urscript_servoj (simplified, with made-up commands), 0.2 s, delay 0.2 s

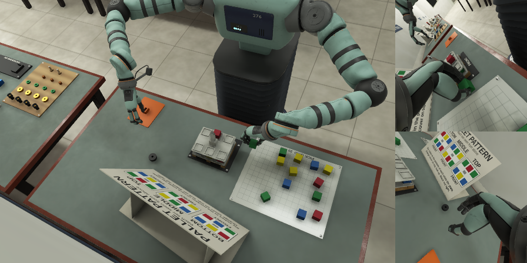R joints 66 76 -54 105 94 -60 46, 560 -248 149, -5 14 -99, 94 33 0, 38, tips 12 13 105, 18 64 105, 3 64 105. L joints 56 61 -48 104 119 -74 -22, 470 160 76, 0 0 -100, -5 100 0, 19, tips 13 -24 104, 18 -56 105, 4 -56 105. Torso joints 206. Base. Camera 1024 313 1008, -46 -32 -83, -43 89 -11
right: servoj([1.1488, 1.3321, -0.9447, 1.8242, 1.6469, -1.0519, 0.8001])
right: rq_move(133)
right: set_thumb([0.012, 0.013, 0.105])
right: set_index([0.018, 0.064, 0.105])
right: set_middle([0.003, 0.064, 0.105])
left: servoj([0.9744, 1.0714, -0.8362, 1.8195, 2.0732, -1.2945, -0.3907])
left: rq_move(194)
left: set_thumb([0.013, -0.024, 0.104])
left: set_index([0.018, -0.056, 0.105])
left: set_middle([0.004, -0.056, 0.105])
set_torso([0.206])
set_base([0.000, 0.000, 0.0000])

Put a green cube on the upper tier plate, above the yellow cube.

right: servoj([1.1480, 1.3344, -0.9439, 1.8272, 1.6470, -1.0510, 0.8009])
right: set_thumb([0.013, 0.013, 0.105])
right: set_index([0.018, 0.065, 0.105])
left: servoj([1.1848, 0.8364, -0.8976, 1.5187, 2.0900, -1.3855, -0.3773])
left: rq_move(240)
left: set_thumb([0.016, -0.047, 0.096])
left: set_index([0.017, -0.040, 0.100])
left: set_middle([0.004, -0.049, 0.103])
set_base([0.000, 0.000, 0.0001])
